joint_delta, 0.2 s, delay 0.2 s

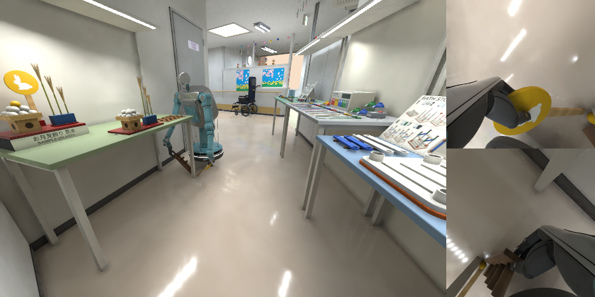R joints 38 13 -37 42 58 -52 69, 403 -121 227, -28 85 -45, 10 -44 -89, 7, tips 14 32 124, 22 53 125, 4 56 126. L joints 29 14 20 27 19 -64 66, 255 328 187, -17 -78 -60, 44 -60 67, 3, tips 16 -35 124, 21 -53 126, 4 -53 125. Torso joints 20. Base. Camera 1389 1542 1036, -70 -62 -37, -66 75 -1

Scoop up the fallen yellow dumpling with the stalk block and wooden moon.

R510488503472510498483493t506534485i497480491m501490496 L474489504545507508488497t503477491i498518492m500506497
